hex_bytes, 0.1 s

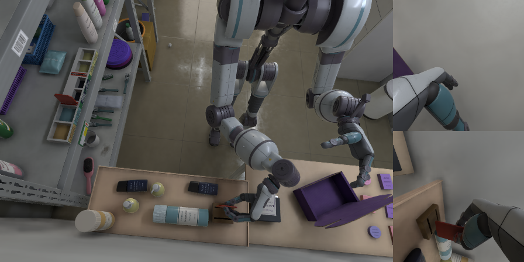R 181 926 48, -87 50 4, -5 0 -100, 0, tips 21 49 153, 30 67 154, 5 67 154. L 494 669 165, -81 -15 -57, -58 -4 82, 119, tips 21 13 152, 30 -130 154, 6 -130 154. Base. Camera 1045, 5 93 36, 100 -6 0

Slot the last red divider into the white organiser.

7D17DE81C800800800FFF800800800800800800800800800800800800800800800000800800800800800800800800800800800800
